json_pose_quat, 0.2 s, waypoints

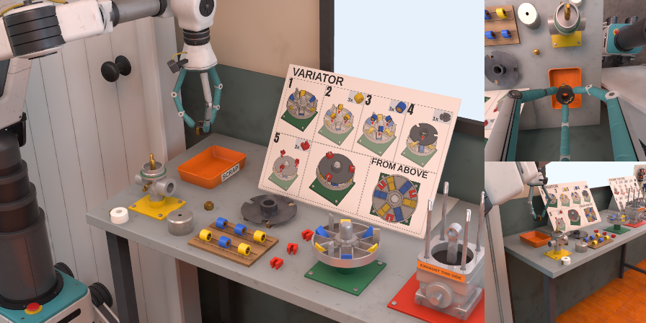R 498 247 148, -1 0 -100, -87 50 1, 35, tips 0 -24 199, 21 12 199, -21 12 200. Camera 1703 -989 952, -58 66 -47, 77 64 -5
{"arm": {"position": [0.498, 0.247, 0.148], "rotation": [0.005, 0.500, -0.866, -0.001], "gripper": 0.035, "thumb": [0.000, -0.024, 0.199], "index": [0.021, 0.012, 0.199], "middle": [-0.021, 0.012, 0.200]}}

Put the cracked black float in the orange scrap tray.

{"arm": {"position": [0.498, 0.261, 0.092], "rotation": [-0.001, 0.518, -0.855, 0.000], "gripper": 0.020, "thumb": [0.000, -0.018, 0.198], "index": [0.013, 0.006, 0.196], "middle": [-0.011, 0.008, 0.196]}}
